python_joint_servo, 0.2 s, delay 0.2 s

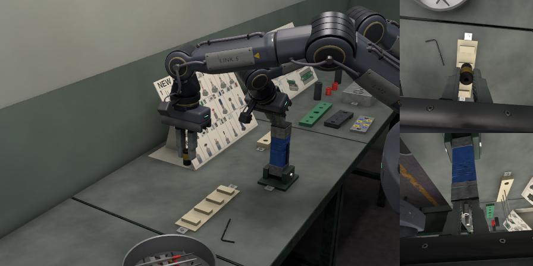R joints -50 79 -21 42 -14 107 -34, 464 82 202, -17 -60 -78, 96 -26 0, 15. L joints 16 49 10 51 -28 79 -105, 612 370 210, 0 0 -100, 98 -19 0, 18. Torso joints 542. Base. Camera 179 1306 721, 36 -84 -41, -92 -39 -2
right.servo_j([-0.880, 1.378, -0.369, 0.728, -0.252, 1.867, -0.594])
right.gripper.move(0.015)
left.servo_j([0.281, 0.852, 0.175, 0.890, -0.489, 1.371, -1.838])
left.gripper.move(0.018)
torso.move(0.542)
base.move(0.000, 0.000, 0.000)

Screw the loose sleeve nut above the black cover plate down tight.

right.servo_j([-0.874, 1.158, -0.319, 1.038, -0.191, 1.522, -0.566])
left.servo_j([0.281, 0.852, 0.175, 0.888, -0.489, 1.372, -1.839])
left.gripper.move(0.012)
